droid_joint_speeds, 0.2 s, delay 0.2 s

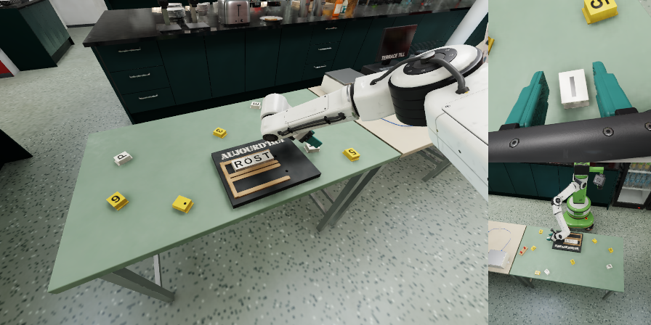R joints 45 92 -128 81 70 -96 -30, 849 -331 57, -25 -74 -63, -95 32 0, 53. Torso joints 375. Base. Head -29 47. Camera 512 156 496, 60 -33 -73, -48 -87 0

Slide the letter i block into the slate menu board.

[-0.01, -0.16, -0.07, -0.14, -0.11, 0.09, 0.00, 0.44, 0.001, 0.000, 0.000, 0.00, 0.00, 0.00]
